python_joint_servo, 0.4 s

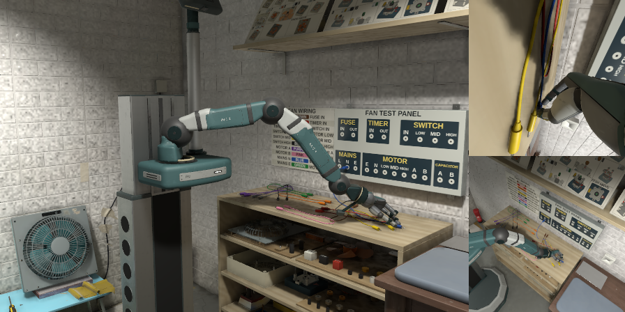R joints -46 72 72 -26 -67, 615 531 16, 81 4 -59, -5 100 0, 4, tips 15 33 125, 15 61 126, 7 44 74. Torso joints 660. Base. Camera 1287 -861 457, -73 67 -14, 68 73 -1
arm.servo_j([-0.796, 1.250, 1.259, -0.453, -1.161])
arm.gripper.move(0.004)
arm.move_thumb(0.015, 0.033, 0.125)
arm.move_index(0.015, 0.061, 0.126)
arm.move_middle(0.007, 0.044, 0.074)
torso.move(0.660)
base.move(0.000, 0.000, 0.000)

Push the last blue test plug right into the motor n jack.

arm.servo_j([-0.796, 1.262, 1.253, -0.458, -1.160])
arm.gripper.move(0.013)
arm.move_thumb(0.015, 0.027, 0.125)
arm.move_index(0.015, 0.066, 0.126)
arm.move_middle(0.006, 0.044, 0.074)
